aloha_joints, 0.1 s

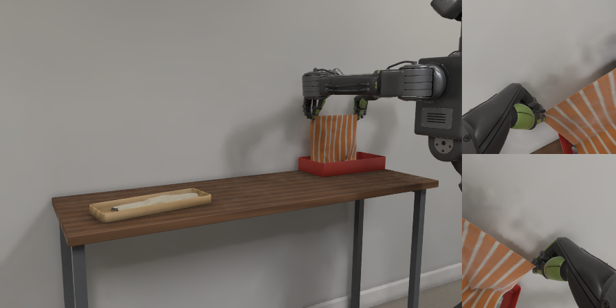R joints 109 33 -117 87 54 -48 77, 665 -162 234, 27 0 -96, 96 -1 27, 0, tips 14 44 125, 27 49 125, 4 49 125, -13 47 122, -27 49 109. L joints 89 27 -84 85 42 -69 66, 661 98 244, 27 0 -96, -96 -2 -27, 0, tips 14 -41 125, 20 -50 125, 4 -48 126, -13 -47 122, -28 -49 109. Torso joints 405. Base. Camera -851 1285 376, 88 -45 -16, -46 -89 0
[1.550, 0.478, -1.469, 1.487, 0.727, -1.198, 1.149, 0.00, 0.014, -0.041, 0.125, 0.020, -0.050, 0.125, 0.004, -0.048, 0.126, -0.013, -0.047, 0.122, -0.028, -0.049, 0.109, 1.903, 0.573, -2.043, 1.525, 0.937, -0.843, 1.336, 0.00, 0.014, 0.044, 0.125, 0.027, 0.049, 0.125, 0.004, 0.049, 0.125, -0.013, 0.047, 0.122, -0.027, 0.049, 0.109, 0.405, 0.000, 0.000, 0.000]

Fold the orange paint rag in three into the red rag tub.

[1.535, 0.483, -1.473, 1.499, 0.701, -1.189, 1.167, 0.00, 0.018, -0.067, 0.114, 0.019, -0.036, 0.120, 0.005, -0.041, 0.122, -0.013, -0.047, 0.122, -0.028, -0.050, 0.109, 1.890, 0.576, -2.044, 1.531, 0.909, -0.842, 1.355, 0.00, 0.018, 0.070, 0.114, 0.019, 0.035, 0.119, 0.005, 0.042, 0.122, -0.013, 0.047, 0.122, -0.027, 0.049, 0.109, 0.405, 0.000, 0.000, 0.000]
